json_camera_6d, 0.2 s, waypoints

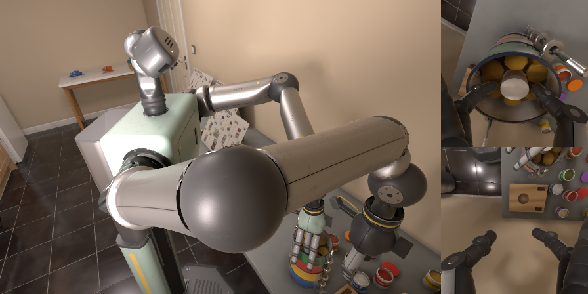R 298 252 510, 7 83 55, 82 -36 44, 52, tips 0 -36 145, 23 99 132, 0 34 147, -23 100 132. L 299 309 775, 17 86 48, 57 -49 66, 51, tips 0 35 145, 23 -101 131, 0 -34 146, -23 -98 133. Base. Camera 1665, -7 -83 -55
{"right": {"position": [0.298, 0.252, 0.510], "rotation": [-0.567, -0.421, 0.708, 0.821, -0.358, 0.445], "gripper": 0.052, "thumb": [0.000, -0.036, 0.145], "index": [0.023, 0.099, 0.132], "middle": [0.000, 0.034, 0.147], "ring": [-0.023, 0.100, 0.132]}, "left": {"position": [0.299, 0.309, 0.775], "rotation": [-0.801, -0.166, 0.575, 0.574, -0.486, 0.659], "gripper": 0.051, "thumb": [0.000, 0.035, 0.145], "index": [0.023, -0.101, 0.131], "middle": [0.000, -0.034, 0.146], "ring": [-0.023, -0.098, 0.133]}, "base": [0.000, 0.000, 0.000]}

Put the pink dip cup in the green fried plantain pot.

{"right": {"position": [0.298, 0.252, 0.511], "rotation": [-0.567, -0.421, 0.709, 0.821, -0.357, 0.445], "gripper": 0.053, "thumb": [0.000, -0.036, 0.145], "index": [0.023, 0.103, 0.128], "middle": [0.000, 0.034, 0.147], "ring": [-0.023, 0.104, 0.128]}, "left": {"position": [0.299, 0.305, 0.772], "rotation": [-0.802, -0.174, 0.571, 0.574, -0.487, 0.658], "gripper": 0.057, "thumb": [0.000, 0.036, 0.145], "index": [0.023, -0.103, 0.129], "middle": [0.000, -0.039, 0.147], "ring": [-0.023, -0.102, 0.129]}, "base": [0.000, -0.001, -0.001]}
